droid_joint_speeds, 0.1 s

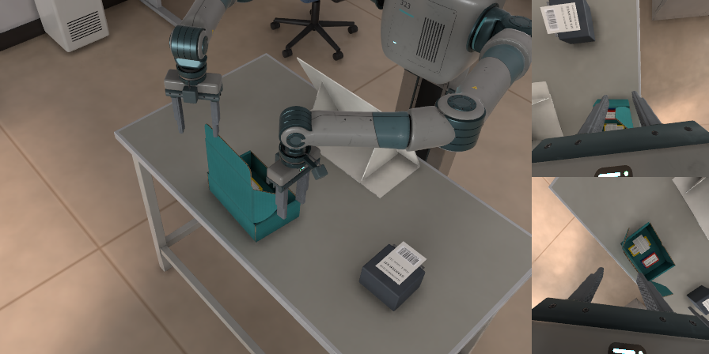R joints 105 20 -103 54 -75 92 -4, 780 -204 312, 0 0 -100, -59 80 0, 78. L joints 96 15 -95 63 -83 90 -43, 748 93 235, 0 0 -100, 100 0 0, 55. Torso joints 757. Base. Camera 1396 643 1285, -48 -47 -75, -71 71 1

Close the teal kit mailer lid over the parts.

[-0.02, 0.10, -0.01, 0.27, -0.02, -0.08, 0.15, 0.39, -0.06, 0.00, -0.01, -0.02, -0.04, -0.02, -0.58, 0.53, 0.003, 0.000, 0.000, 0.00]
